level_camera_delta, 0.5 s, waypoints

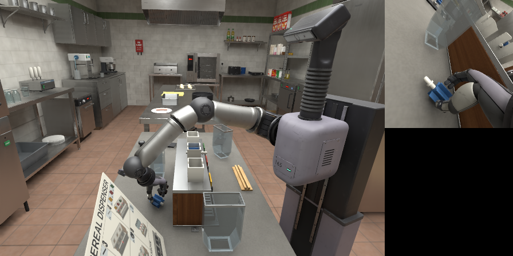R -126 525 691, 1 100 0, 63 0 77, 38, tips 12 15 105, 20 65 105, 6 65 105, -8 34 56. Base. Camera 563, 1 33 94, 100 -2 0

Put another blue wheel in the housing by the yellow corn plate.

R500502500500500500493t500506500i500496500m500496500r500500500 B500500500
